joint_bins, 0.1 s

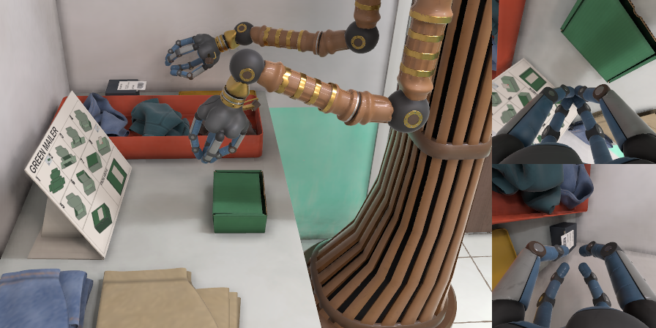R joints -16 -6 43 92 51 -34 -8, 700 -465 168, 91 -1 -41, 28 -71 65, 35, tips 0 -27 179, 27 0 179, 0 27 179, -27 0 179. L joints -37 -4 37 116 11 -92 -2, 594 210 196, 34 -15 -93, -93 5 -35, 10, tips 0 14 180, 11 0 180, 0 -15 180, -9 0 180. Torso joints 589. Base. Camera 615 1498 976, -8 -84 -53, -100 8 2

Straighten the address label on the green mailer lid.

129 132 131 121 133 128 118 46 128 128 128 128 128 128 128 128 128 128 128 128 128 128 128 128 128 128 128 0 128 127 128 128 128 128 128 129 128 128 128 128 128 128 128 128
